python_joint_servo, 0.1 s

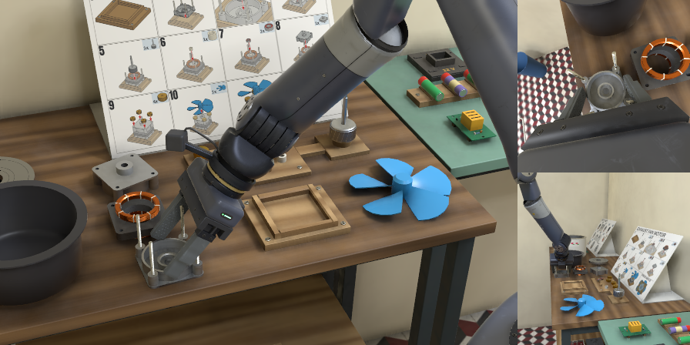R joints -3 48 93 70 32 68, 578 141 28, 36 52 -78, 82 -57 0, 72. Torso joints 460. Base. Camera -61 797 772, 49 -66 -56, -80 -60 1
arm.servo_j([-0.058, 0.833, 1.631, 1.224, 0.554, 1.195])
arm.gripper.move(0.072)
torso.move(0.460)
base.move(0.000, 0.000, 0.000)

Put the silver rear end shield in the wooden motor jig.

arm.servo_j([-0.060, 0.832, 1.637, 1.237, 0.545, 1.177])
arm.gripper.move(0.062)
